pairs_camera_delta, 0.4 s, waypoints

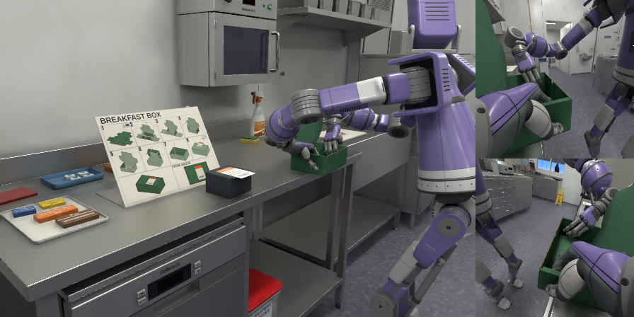R 453 -16 1664, 30 95 8, -64 27 -72, 21, tips 16 31 124, 21 64 124, 4 68 125, -13 70 121. L 320 33 1501, 52 85 -3, -65 37 -66, 4, tips 17 -35 124, 22 -55 125, 4 -53 124, -12 -50 122. Base. Camera 1344, 1 -97 -26

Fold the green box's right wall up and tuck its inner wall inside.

R: position x=+2 y=+1 z=+3 rotation rx=+0.0 ry=+0.5 rz=-0.3 grip=-21 thumb thumb_x=+6 thumb_y=+38 thumb_z=-19 index index_x=-1 index_y=-17 index_z=-6 middle middle_x=+1 middle_y=-12 middle_z=-4 ring ring_x=+0 ring_y=-5 ring_z=-1 | L: position x=+0 y=+7 z=+0 rotation rx=-1.1 ry=+0.1 rz=-0.8 grip=-4 thumb thumb_x=+0 thumb_y=-17 thumb_z=-6 index index_x=-1 index_y=+10 index_z=-4 middle middle_x=+0 middle_y=+2 middle_z=-1 ring ring_x=+1 ring_y=+2 ring_z=-1 | base forward=+0 left=+0 turn_left=+0.0
